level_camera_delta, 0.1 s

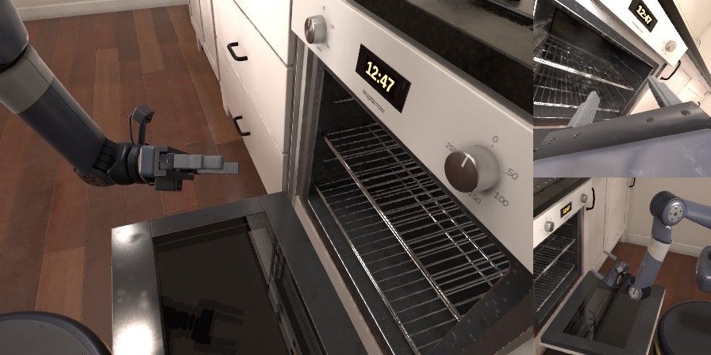R -68 376 410, 98 -10 -15, -17 -73 -66, 84. Camera 695, 0 70 71, 100 0 0

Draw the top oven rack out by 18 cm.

R538520491482494501490
